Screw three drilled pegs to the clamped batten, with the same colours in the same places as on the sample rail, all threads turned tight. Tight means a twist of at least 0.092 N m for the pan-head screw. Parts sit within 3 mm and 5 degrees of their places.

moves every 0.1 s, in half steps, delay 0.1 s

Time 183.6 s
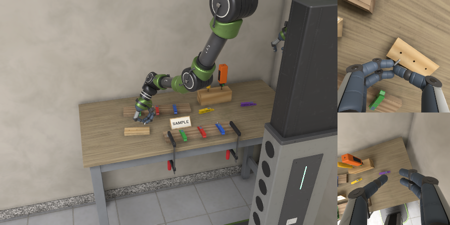C532 R640665671492587549600506506025t500478645i512520646m488521646e657663571 L464746623500600500415500447000t500507629i512491631m488495629e526654569

L500498494513500499500
L501496492527500497500
L500496487538500495500
L500494489543500495500
L500494487544500495500
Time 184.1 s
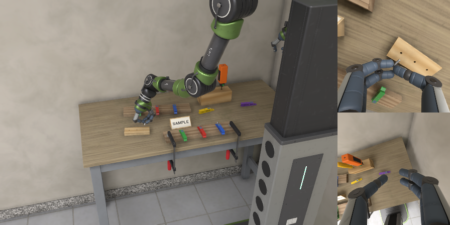C532 R640665671492587549600506506025t500478645i512520646m488521646e657663571 L464746622502599514415509448000t500507629i512491631m488495629e528657562

L500496489544500495500
L500496489544500495500
L500498489544500495500
L500500489544500495500
L500504489544500495500
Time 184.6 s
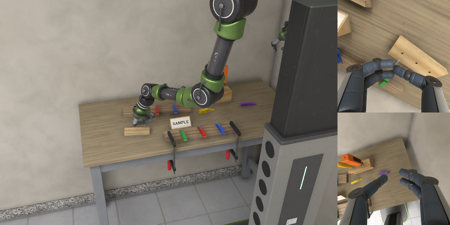C532 R640665671492587549600506506025t500478645i512520646m488521646e657663571 L464745621506589545416529454000t500507629i512491631m488495629e535661550

L499504491544500495500
L502508490544500495500
L501508492542500496500
L499508491537500497500
L498504493526498499500
